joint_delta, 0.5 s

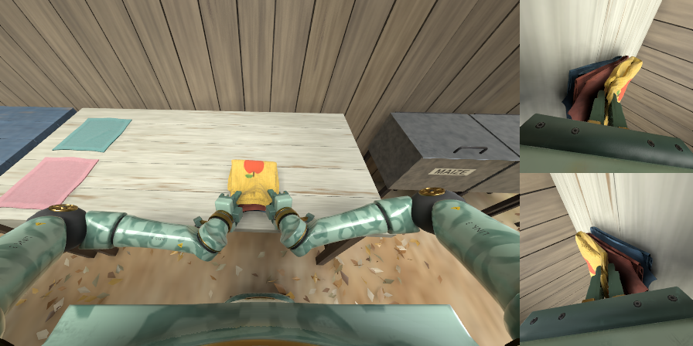R joints 61 27 -112 109 0 -85 48, 458 -40 841, 86 28 -43, -45 1 -89, 8. L joints 55 34 -106 112 -6 -82 44, 451 77 840, 87 -25 -42, 44 2 90, 8. Torso joints 350. Base. Head 0 52. Camera 136 0 1379, 61 0 -79, 0 -100 0

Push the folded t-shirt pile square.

R502497489495500495511497 L497495495491491497507497
